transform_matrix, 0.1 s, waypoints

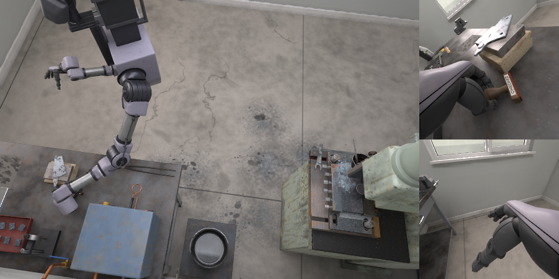R 498 -313 978, 55 28 -79, 44 -90 -2, 96, tips 15 -12 123, 26 105 124, 5 106 125, -16 106 122, -40 102 103. L 569 401 900, -6 -4 -100, -68 74 2, 25, tips 15 -28 124, 22 -68 125, 5 -68 126, -12 -62 122, -31 -63 110. Base. Camera 24 951 2459, -17 -35 -92, -93 38 2
right matrix: 0.713 0.435 0.549 0.498 0.331 -0.900 0.283 -0.313 0.617 -0.020 -0.786 0.978; gripper: 0.096; thumb: 0.015 -0.012 0.123; index: 0.026 0.105 0.124; middle: 0.005 0.106 0.125; ring: -0.016 0.106 0.122; little: -0.040 0.102 0.103
left matrix: -0.733 -0.677 -0.062 0.569 -0.677 0.735 -0.037 0.401 0.071 0.015 -0.997 0.900; gripper: 0.025; thumb: 0.015 -0.028 0.124; index: 0.022 -0.068 0.125; middle: 0.005 -0.068 0.126; ring: -0.012 -0.062 0.122; little: -0.031 -0.063 0.110
base: 0.000 0.000 0.000

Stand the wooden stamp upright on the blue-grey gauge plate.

right matrix: 0.713 0.435 0.549 0.497 0.331 -0.900 0.283 -0.313 0.618 -0.020 -0.786 0.978
left matrix: -0.733 -0.677 -0.062 0.569 -0.677 0.735 -0.037 0.400 0.071 0.015 -0.997 0.924; gripper: 0.010; thumb: 0.017 -0.038 0.121; index: 0.021 -0.060 0.123; middle: 0.005 -0.063 0.124; ring: -0.012 -0.061 0.122; little: -0.031 -0.064 0.110
